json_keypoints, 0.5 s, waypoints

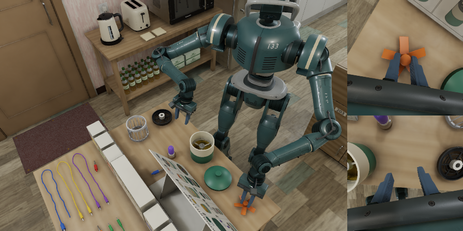R 404 -233 937, 17 -9 -98, -6 -99 8, 49. L 597 198 825, 40 -1 -92, -5 -100 -1, 20. Base. Camera 1155 267 1944, -55 -40 -73, -53 84 -6
{"right": {"points": [383.8, -221.4, 1055.2, 406.1, -198.5, 934.6, 402.0, -266.7, 940.4]}, "left": {"points": [549.2, 200.0, 935.3, 596.2, 178.2, 825.2, 598.0, 218.6, 825.4]}, "base": [0.0, 0.0, 0.000]}

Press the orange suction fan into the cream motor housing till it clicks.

{"right": {"points": [300.7, -370.0, 988.2, 360.1, -360.5, 877.9, 324.2, -425.5, 878.0]}, "left": {"points": [549.0, 200.0, 935.3, 596.4, 182.9, 825.3, 597.8, 214.2, 825.5]}}
